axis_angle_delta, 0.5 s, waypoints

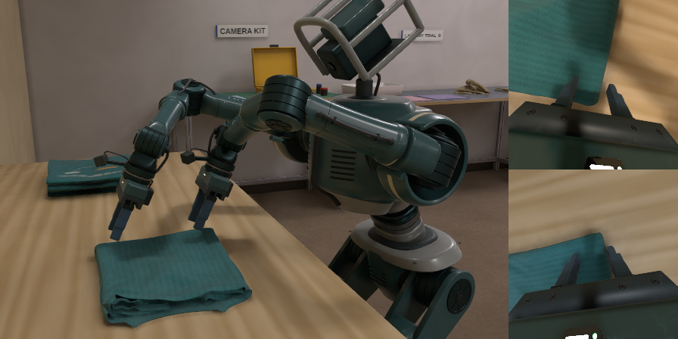R 566 -176 860, 42 -6 -90, -16 -99 -1, 51. L 385 -148 859, 42 -7 -90, -17 -99 -1, 52. Base. Camera 810 955 1269, -45 -86 -24, -88 47 -1

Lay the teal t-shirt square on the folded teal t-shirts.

right position: -0.2 -0.6 -2.4; rotation: 0.53 0.72 -0.46 0.1
left position: -0.1 -0.2 -2.4; rotation: 0.28 0.59 0.76 0.6
base: 0.0 0.0 0.0
